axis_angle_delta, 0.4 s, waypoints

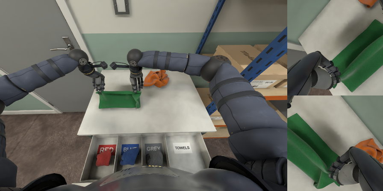R 521 11 906, -43 -4 -90, 90 8 -43, 0, tips 16 38 125, 22 52 126, 6 51 126, -12 47 121, -28 49 109. L 539 222 907, -42 9 -90, -88 19 43, 0, tips 13 -39 125, 21 -52 126, 5 -52 126, -13 -47 121, -27 -49 110. Base. Head -5 52. Camera 125 -7 1354, 61 -5 -79, -9 -100 0

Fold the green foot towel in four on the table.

right position: 2.3 -0.1 -1.5; rotation: 0.03 0.96 -0.27 3.2; thumb: 0.4 4.0 -2.1; index: -0.3 -2.1 -1.0; middle: -0.1 -1.3 -0.7; ring: 0.0 0.0 0.0; little: 0.0 0.1 0.0
left position: 2.5 -0.1 -1.6; rotation: 0.26 0.92 0.30 3.2; thumb: 0.7 -4.0 -2.2; index: -0.2 2.0 -1.0; middle: 0.0 1.2 -0.6; ring: 0.0 -0.1 0.1; little: 0.0 0.0 0.0
base: 0.0 0.0 0.0
head: 0.1 0.0
